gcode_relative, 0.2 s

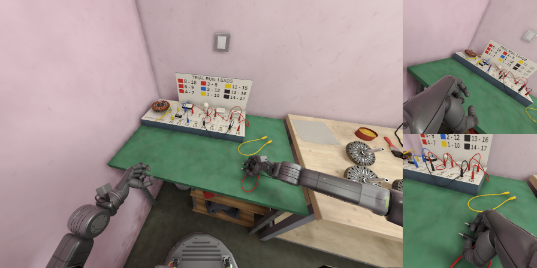R 421 -226 857, 5 51 -86, 97 -22 -8, 9, tips 18 30 106, 18 63 107, 6 43 74, -9 40 66, -21 39 59. L 341 196 962, 44 -77 -47, -87 -50 0, 11, tips 18 -28 106, 18 -66 108, 7 -43 74, -10 -40 66, -22 -39 59. Base. Head 0 45. Camera 70 0 1459, 71 0 -71, 0 -100 0

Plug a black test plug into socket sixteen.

T1 G91 G1 X0.0 Y-0.3 Z-1.7 A0.0 B0.0 C0.0 S3.3
T2 G91 G1 X0.0 Y0.0 Z0.0 A0.0 B0.0 C0.0 S11.1
